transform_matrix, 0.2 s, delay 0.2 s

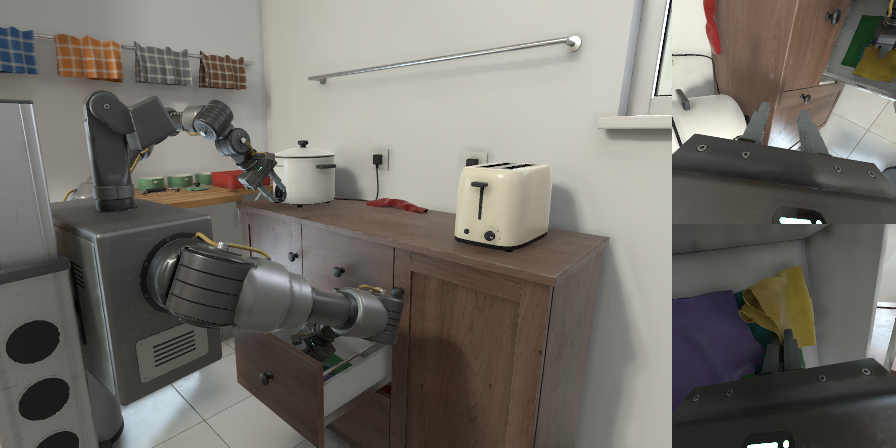R 545 37 404, 5 59 -81, 8 81 59, 3. L 578 178 899, 67 -6 -74, -74 7 -67, 40. Base. Camera -224 -755 1080, 74 64 -23, 65 -76 -1
right matrix: -0.996 0.077 0.051 0.545 0.093 0.805 0.585 0.037 0.004 0.588 -0.809 0.404; gripper: 0.003
left matrix: -0.094 -0.737 0.670 0.578 -0.996 0.073 -0.060 0.178 -0.005 -0.672 -0.740 0.899; gripper: 0.040
base: 0.000 0.000 0.000

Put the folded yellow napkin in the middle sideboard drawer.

right matrix: -0.996 0.076 0.053 0.545 0.092 0.799 0.594 0.037 0.002 0.597 -0.802 0.395; gripper: 0.000
